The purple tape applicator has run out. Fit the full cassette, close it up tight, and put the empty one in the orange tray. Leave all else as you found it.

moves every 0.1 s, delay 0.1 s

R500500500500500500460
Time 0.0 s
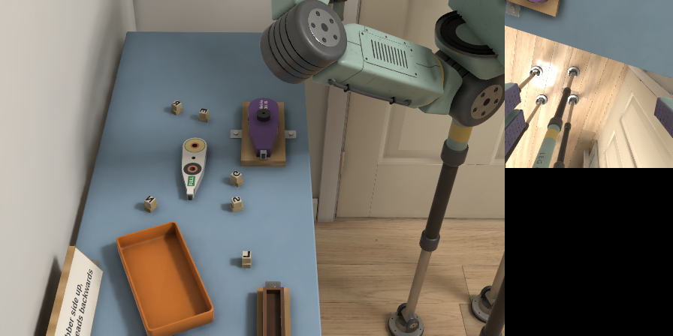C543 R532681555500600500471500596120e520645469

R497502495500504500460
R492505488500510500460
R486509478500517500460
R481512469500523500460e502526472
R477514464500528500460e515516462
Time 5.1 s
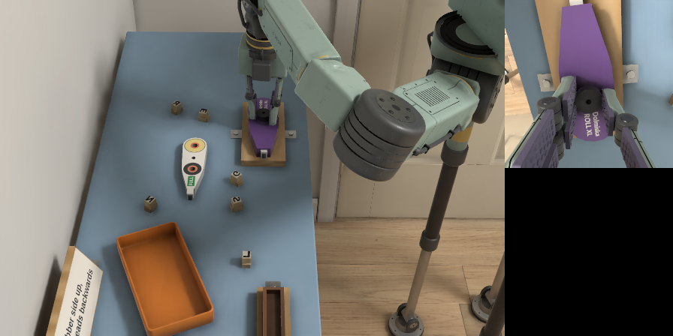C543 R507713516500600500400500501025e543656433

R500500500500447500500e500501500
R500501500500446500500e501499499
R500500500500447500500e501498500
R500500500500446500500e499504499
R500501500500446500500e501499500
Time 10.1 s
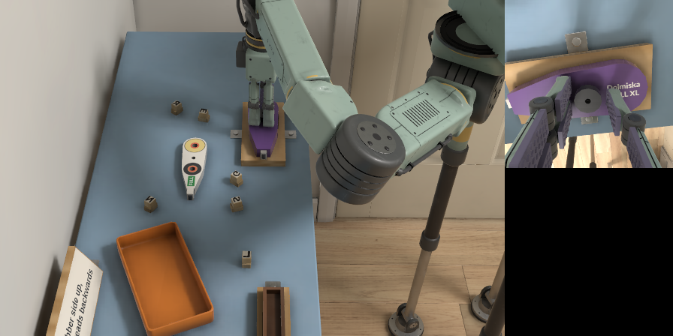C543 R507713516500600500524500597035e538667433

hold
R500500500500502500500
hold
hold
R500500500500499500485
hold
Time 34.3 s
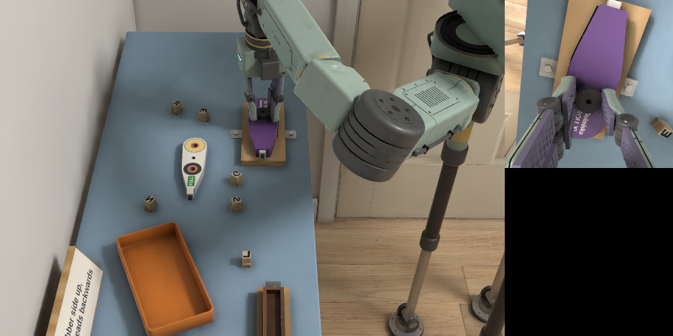C543 R507712516500600500406500467025e543657433

R500500500500447500500e501499500
R499500500500447500500e499503499
R500501499500446500500e502498500
R500501499500446500500e501500500
R500501499500447500500e500501500
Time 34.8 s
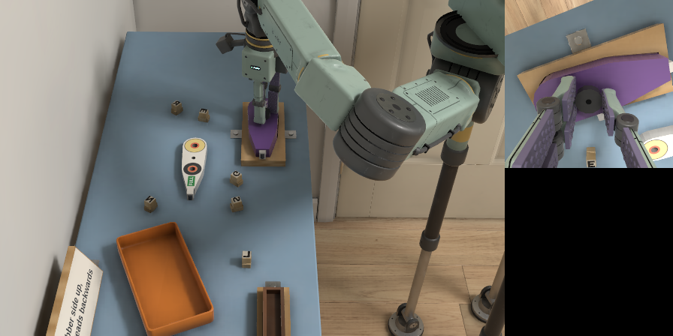C543 R507712516500600500476500403025e543656433

R499501500500448500500e499502500
R500500500500447500500e501499500
R500500500500447500500e501499500
R500500500500447500500e498504499
R500500500500452500500e499501500
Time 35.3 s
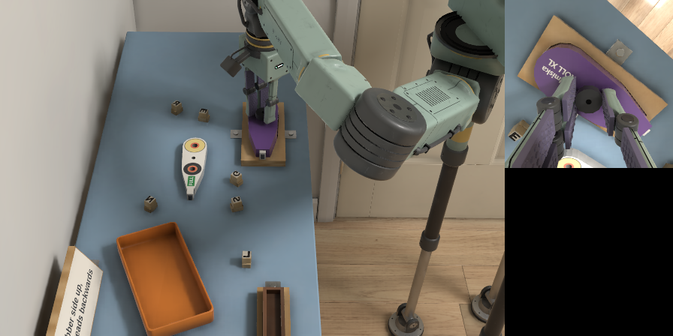C543 R507712516500600500567500425025e544656433

R500499500500470500500
R500497500
R500497500
R500497500
hold
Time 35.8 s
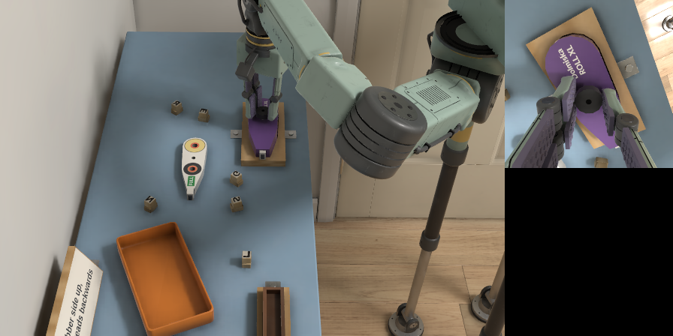C543 R507711516500600500589500454025e544656433

hold
hold
R500492503500503500500
R499483507500507500500
R498483516500517500500
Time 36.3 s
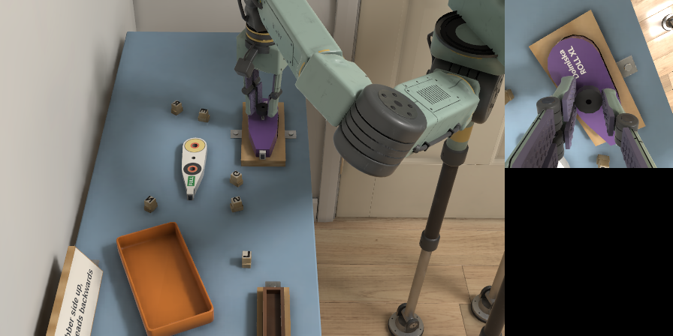C543 R507709517500600500587500451025e544655434

R497488526500527500500e473504519
R497492532500534500500e467508524
R497496534500536500500e467509527
R497499534500537500500
R496500535500537500500
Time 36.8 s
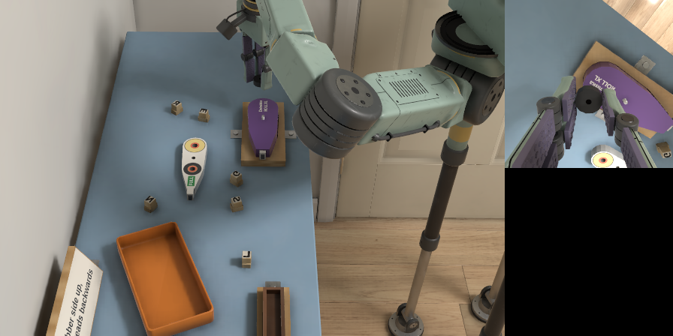C543 R505703532500600500549500413025e531656444

R496502535500537500500
R497504533501535500500
R497510531501534501500
R497517528501530501500
R498524518500519500500e486519514
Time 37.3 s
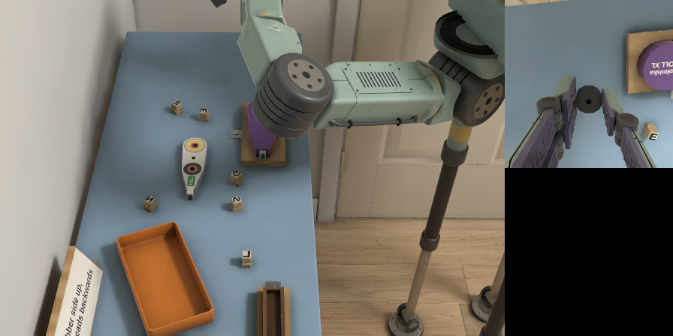C543 R503707550500600500485500401025e516662460

R500529507
R500528501
R500522499501500500500
R500515499
R500512500
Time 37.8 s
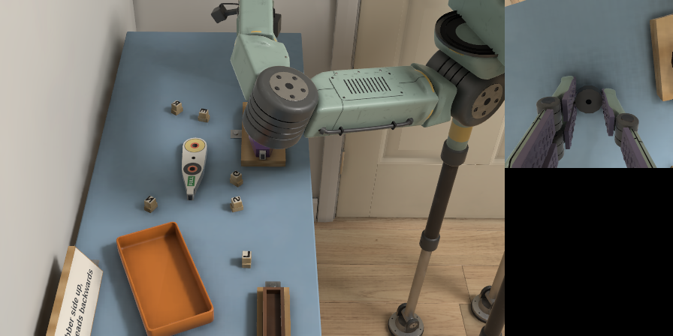C543 R503720553500600500473500404025e512670464

hold
hold
R500501500500500500540
R500500500500500500540
R500499500500500500540
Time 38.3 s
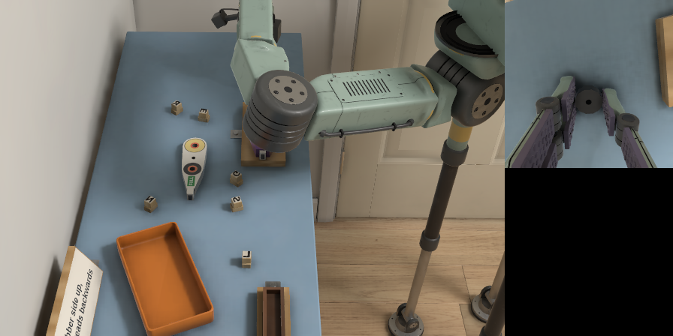C543 R503722553500600500473500404029e512671463

R500497500500500500540
R500491500
R500482499
R501471495500505500500
R501465489500511500500
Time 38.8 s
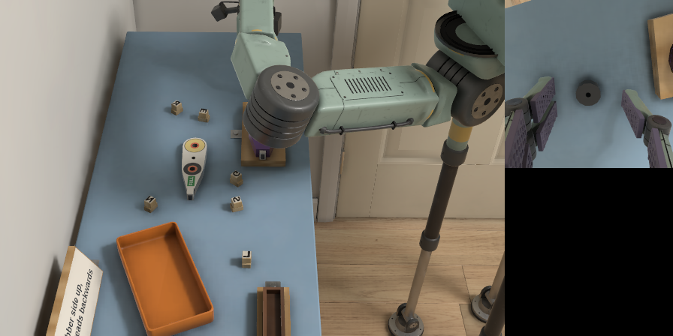C543 R503716552500600500473500404071e513669463

R501472479500522500500e514484483
R502485470500531500500e518491474
R503494466500536500500e522494469
R503498465500537500500e521501470
R503499466500537500500e523500471
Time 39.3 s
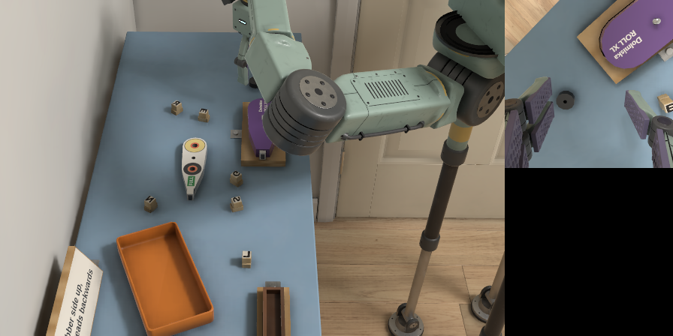C543 R504706539500600500430500429072e520663453

R503501466500536500500e526497472
R503503466499536500500e527498472
R503504469499533500500e525499476
R502509474500529500500e522502480
R502513477500524500500
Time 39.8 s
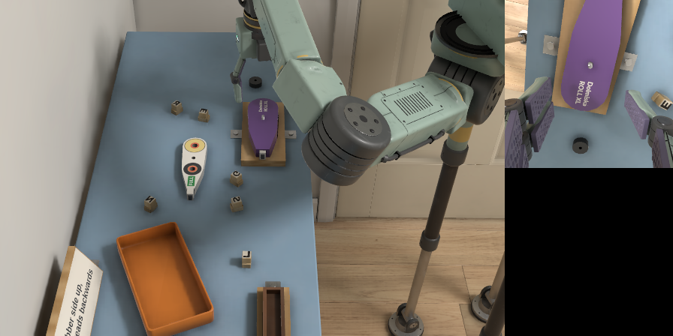C543 R506707521500600500401500485072e534663438

R501517486500515500500
R500519495499507500500
R500518499
R500514500500500500500
R500508500
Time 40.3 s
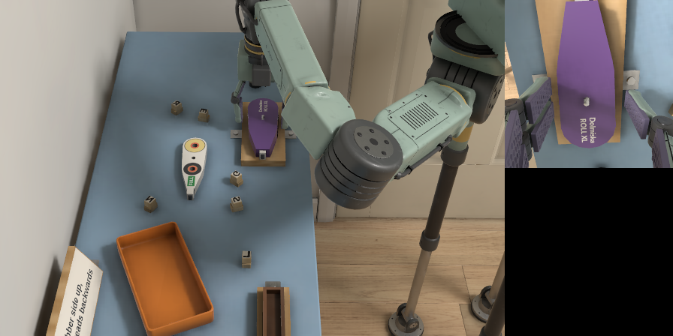C543 R506716516500600500400500505072e538669433

hold
hold
R501500500500500500475
hold
hold
hold
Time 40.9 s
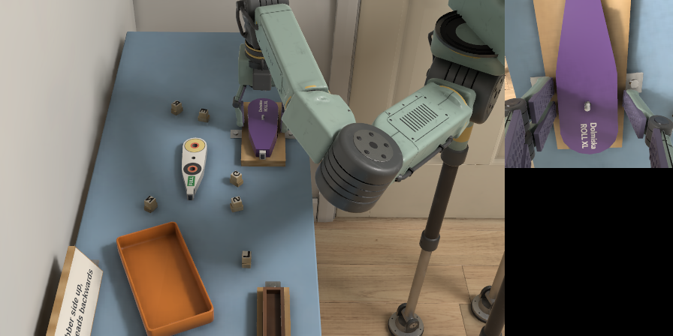C543 R506718516500600500400500505065e538670432

hold
hold
hold
hold
R499498500
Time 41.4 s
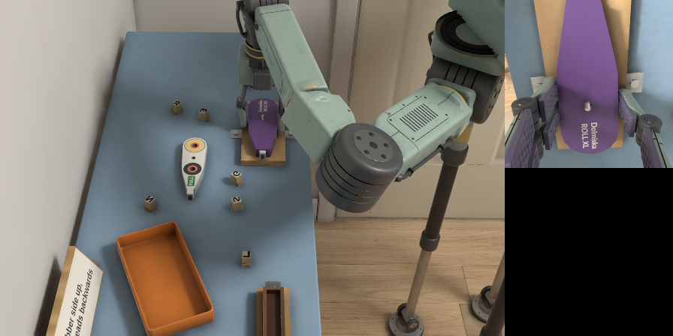C543 R506718516500600500400500505055e538670432

R499492500
R499485500
R499479499
R499477501
R495474507
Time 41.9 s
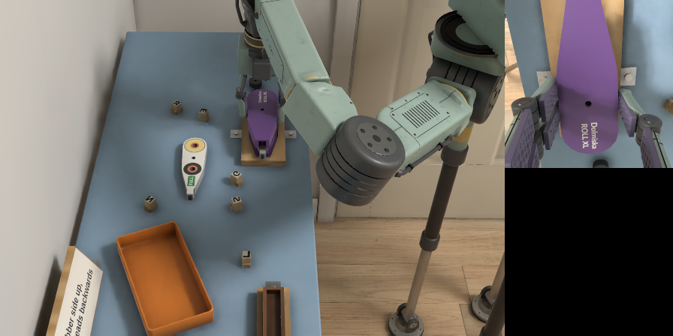C543 R506711516500600500400500505055e538668433

R489474516
R481482528
R475490537
R472496541
R471499541
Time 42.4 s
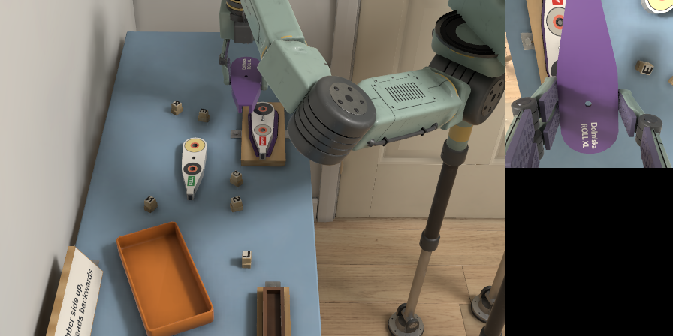C543 R497701529501600500400501505055e529660444

R470500543
R471501542
R472503541
R472507540
R477517533500501501500
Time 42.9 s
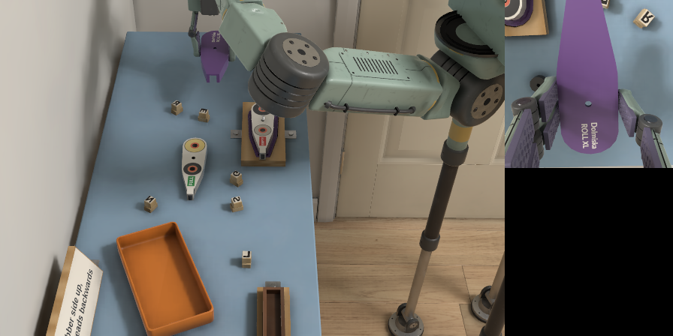C543 R482702552501600500400501505055e515657466

R484526524
R491531512
R497532504
R500527500
R500522499
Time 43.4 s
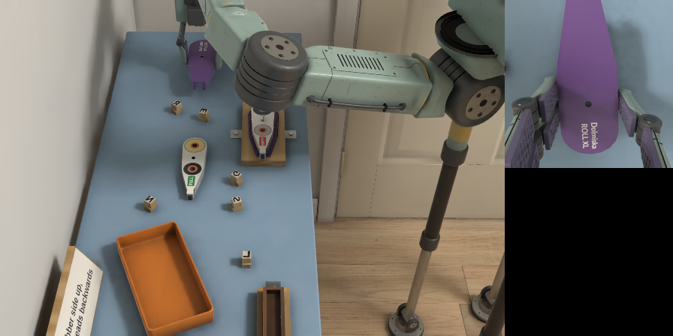C543 R476716560500600500400500506055e509663477

R500515500
R500511499
R500506499
R500502500
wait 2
R500500500
hold
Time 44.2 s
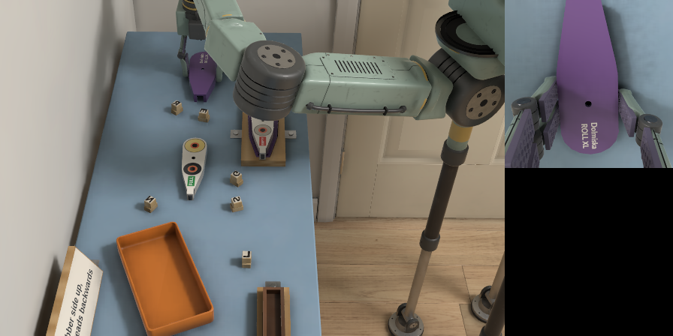C543 R476721560500600500400500506055e508666476

hold
hold
R500500500500500500511
hold
hold
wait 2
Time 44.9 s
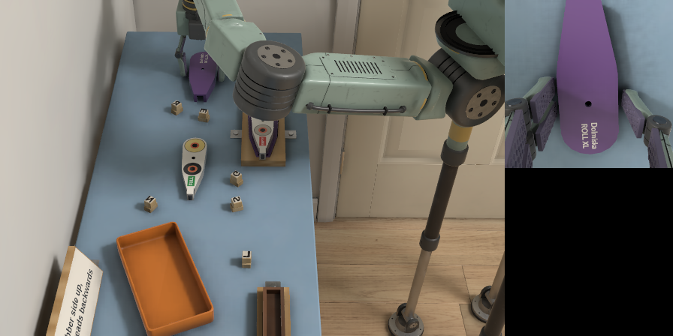C543 R476721560500600500400500506067e508666476

hold
R500497500
R500489500
R501478498
R504468494
R510466485
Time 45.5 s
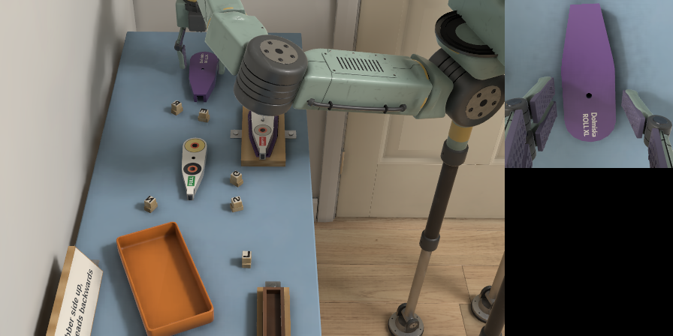C543 R476715560500600500400500506067e509664476

R519477472
R526488462
R530496458
R531499456500499499500
R530500457
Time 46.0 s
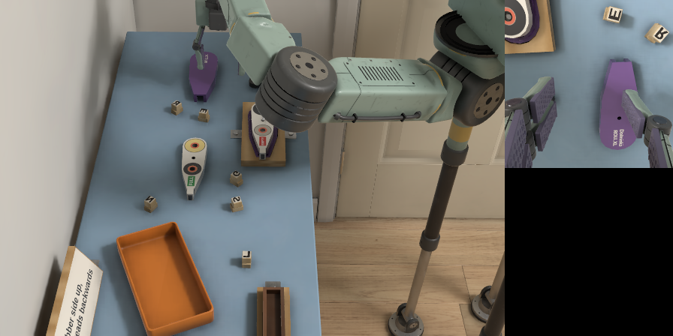C543 R488706542499600500400499506067e517659460

R529501458
R528503460
R526505463
R523510468
R517515476
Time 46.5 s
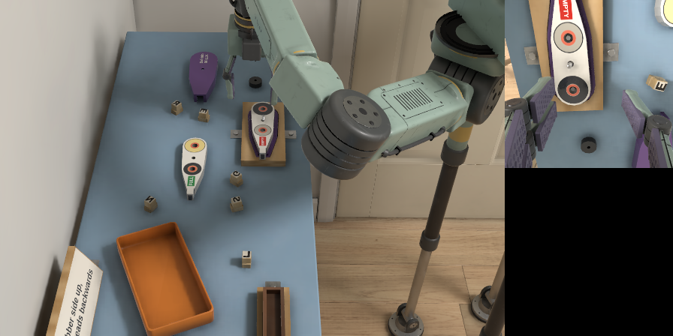C543 R503707521499600501400499505067e534661439

R509519487
R503519495
R501516499
R500512500
R500506500
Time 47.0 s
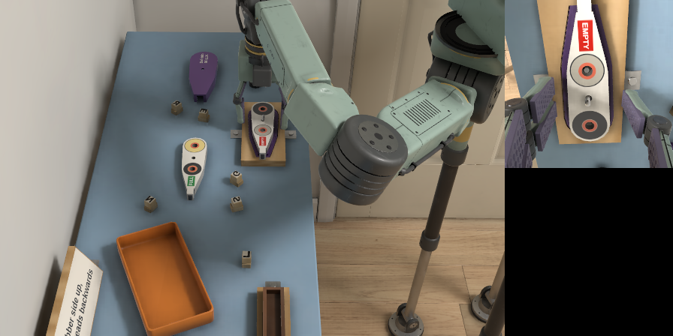C543 R506716516500600500400500505067e539667432

hold
hold
R500499500500500500469
hold
R500500500
hold
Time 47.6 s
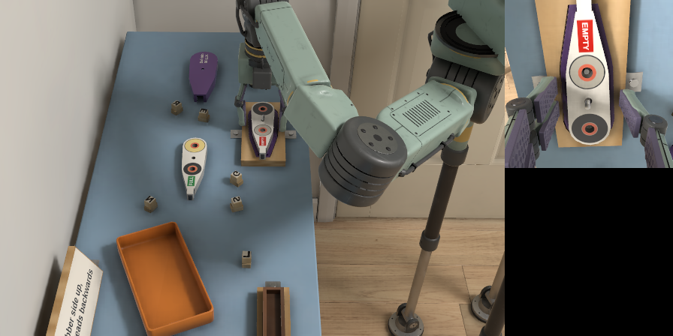C543 R506717516500600500400500505058e539667432

hold
hold
hold
hold
hold
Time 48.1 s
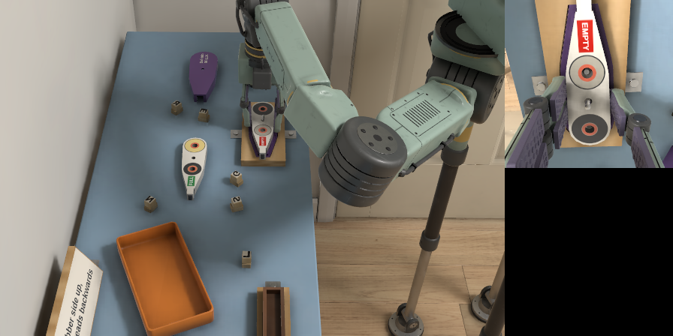C543 R506717516500600500400500505041e539667432

R500493500
R500485500
R500479500
R500476499
R500475489
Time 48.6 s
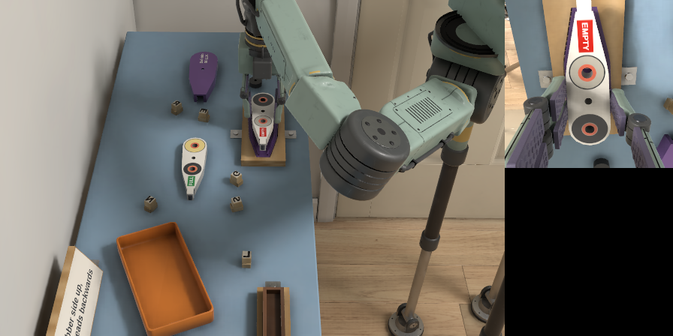C543 R507710516500600500400500505041e540665433

R501475475e522491488
R502481461e537490480
R503490452e543497477
R503497448e549497478
R503500445e550500480
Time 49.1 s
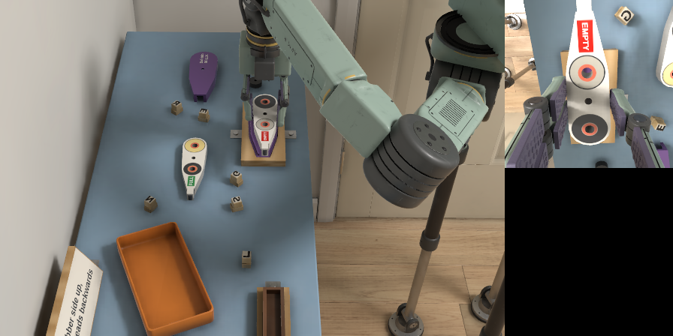C543 R507701498500600501400500505041e553661426

R504500445e548501484
R503500447e546497489
R503501446e543500491
R503502446e541496495
R503510452e534499497
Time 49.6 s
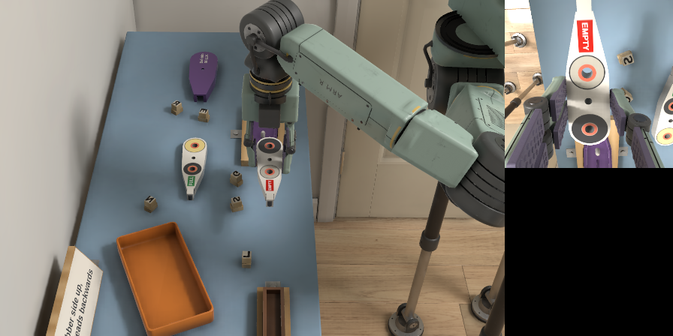C543 R509701469500600501400500505041e579661418

R503519458499501500500e526508496
R501528474
R500532491
R500531500
R500525501
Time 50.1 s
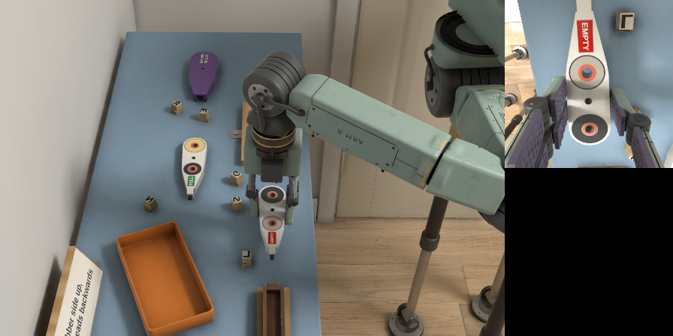C543 R510714454501600500400501506041e590666415

R500518500
R500513500
R500507501
hold
hold
R500500500
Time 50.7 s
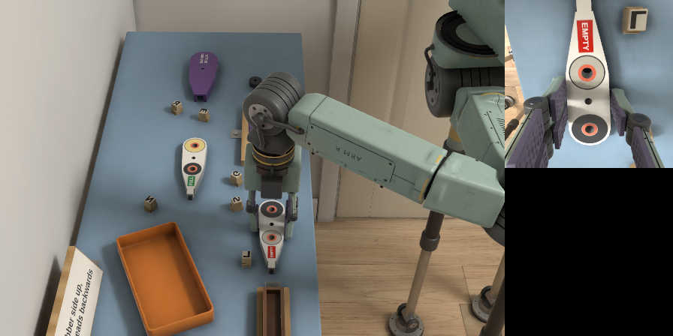C543 R510721454500600500400500506041e591670414

hold
hold
hold
R500500500500500500510
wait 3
R500498500
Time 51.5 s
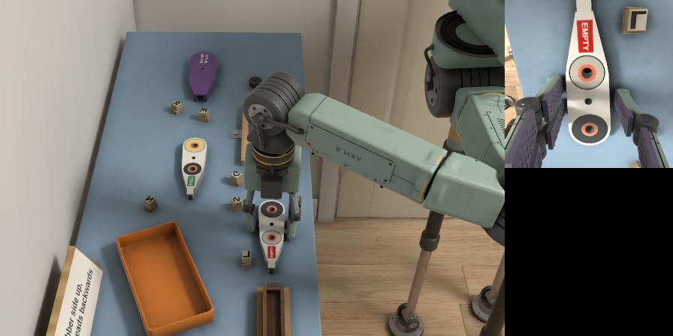C543 R510721454500600500400500506052e591670414

R500490500
R499480502
R494470507
R487467514
R477476526
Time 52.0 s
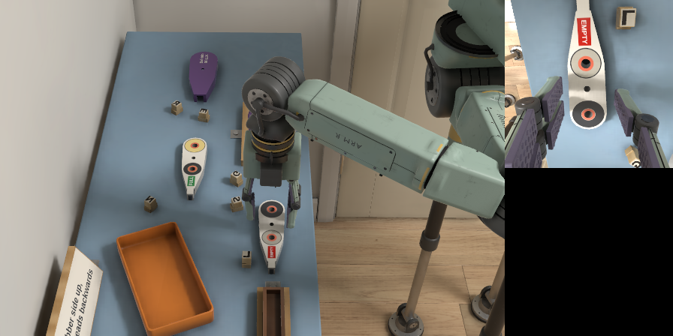C543 R509713455500600500400500506052e589666415

R469488536
R465496540
R464499541
R464500540
R465501540
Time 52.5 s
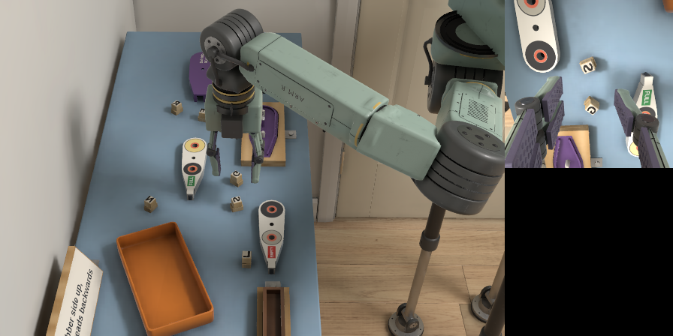C543 R493706473501600500400501506052e566658422

R468503537
R472506531
R478510524
R484513518
R492514510
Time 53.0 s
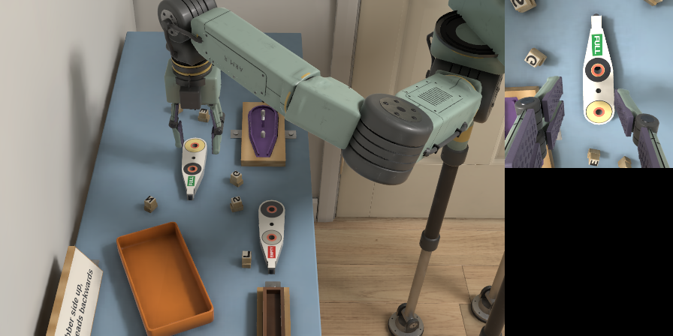C543 R478708491501600500400501506052e545657432

R497513504
R499508501
hold
hold
R501501499500500500509
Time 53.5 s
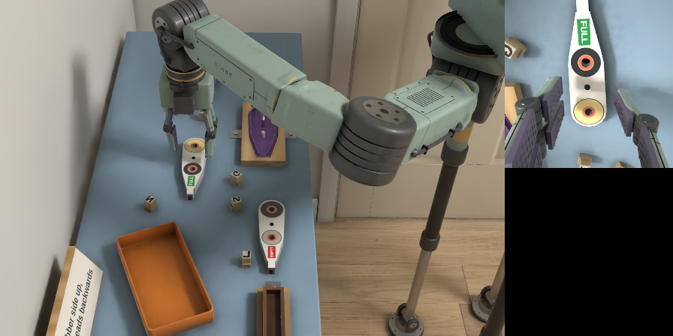C543 R475714494500600500400500506052e542659433

R501508499500499500500
R501515498
R500517499500499500500
R500514499
R500508500
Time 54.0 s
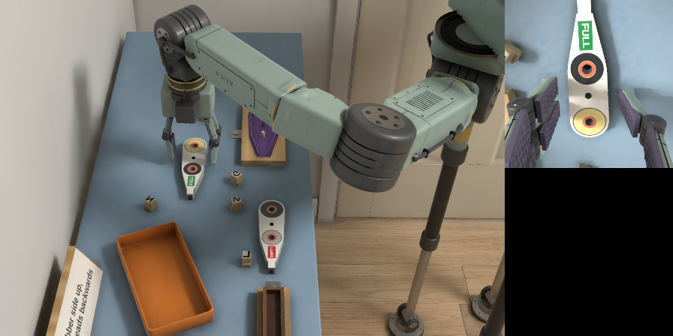C543 R475719494500600500400500505061e542661432

hold
hold
hold
R500499500500500500473
hold
R500500500
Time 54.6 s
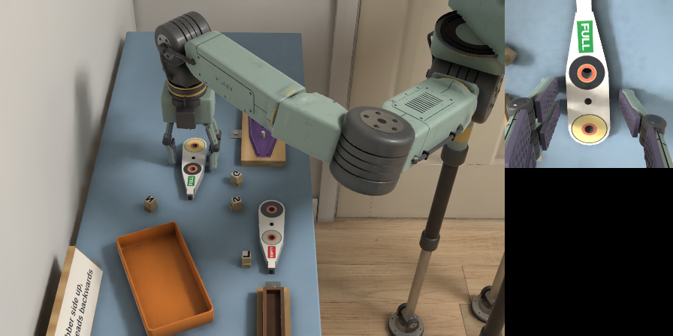C543 R475721494500600500400500504059e542662432

hold
hold
hold
hold
R500500500500500500492
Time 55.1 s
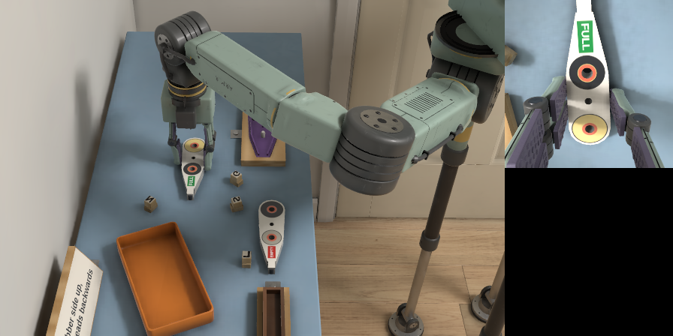C543 R475721494500600500400500504041e542662432

R500495500
R500486500
R502474501
R504463503
R514464510
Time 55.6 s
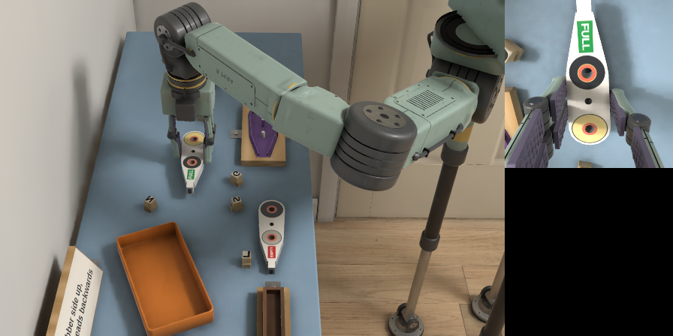C543 R476715494500600500400500504041e542660433

R528476520
R537489527
R541495529e502503497
R539500527e498508497
R536503526e498502500
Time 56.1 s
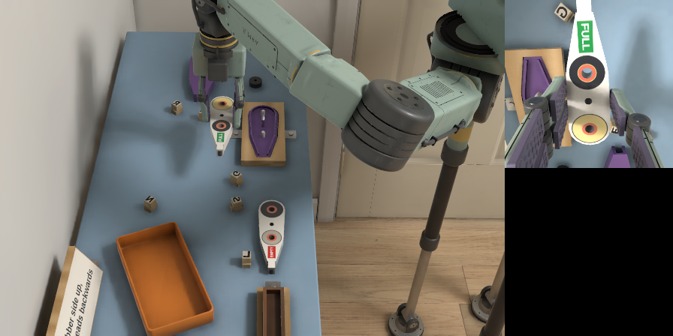C543 R491703504499600500400499504041e546653433

R531506523
R525508518
R517511512
R510512507
R504509503
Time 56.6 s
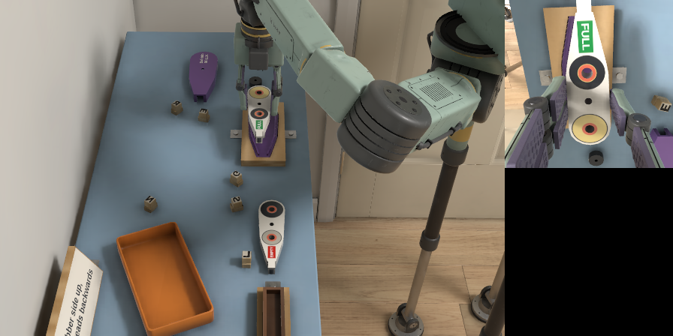C543 R505707515500600500400500504041e545653434

R501504501
hold
hold
hold
R500501500
hold
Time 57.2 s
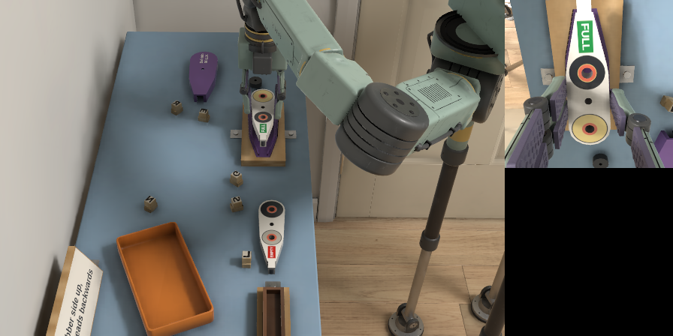C543 R506709516500600500400500504041e544654434

R500503500
R500505500
R500506501
R500505501
R500505500
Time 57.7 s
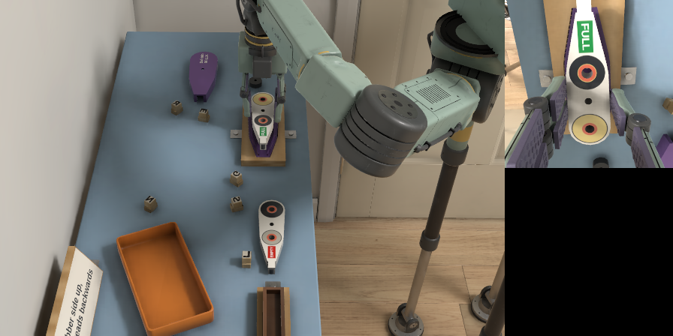C543 R506712516500600500400500504041e544655434

R500506500
R500506500
R500505500
R500505500
R500505500
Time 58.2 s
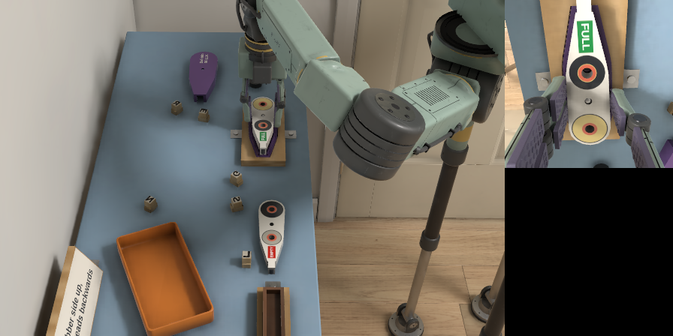C543 R506714516500600500400500504041e543656433

R500506500
R500505500
R500504500
R500502500
R500501500
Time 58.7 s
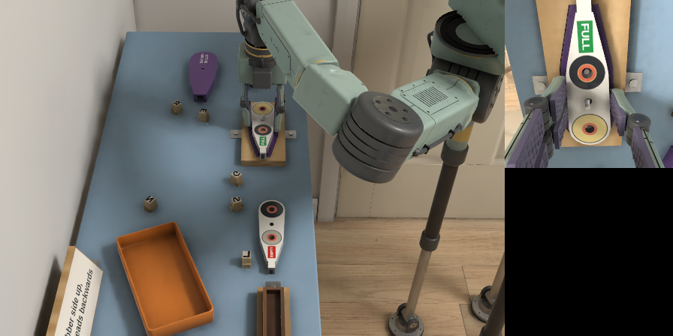C543 R506717516500600500400500504041e543657433

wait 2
R500501500500500501531
R500500500
R500499500
R500497500
R500490500
R499483502
